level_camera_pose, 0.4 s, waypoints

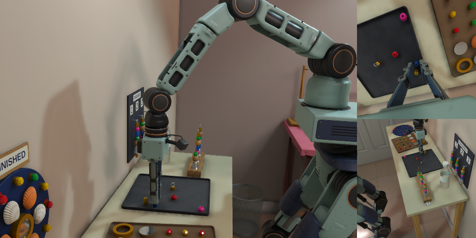R -52 455 924, 0 100 0, -15 0 -99, 21. Base. Camera 499, 1 24 97, 100 -4 0
R487614481500600500485500401021 B500500500

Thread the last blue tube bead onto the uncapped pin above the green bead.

R487616481500600500485500401021
